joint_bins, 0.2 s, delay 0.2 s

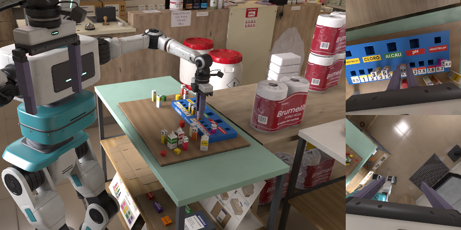R joints -19 142 43 74 -44 110 -158, 410 -332 457, 0 0 -100, 0 -100 0, 128. L joints 92 79 -100 93 -90 82 66, 420 488 64, 0 0 -100, 79 -61 0, 17. Torso joints 340. Base. Camera 986 -836 788, -42 79 -45, 87 49 3

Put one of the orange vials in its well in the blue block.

128 128 128 128 128 128 128 255 128 128 128 129 127 128 129 64 128 128 128 128
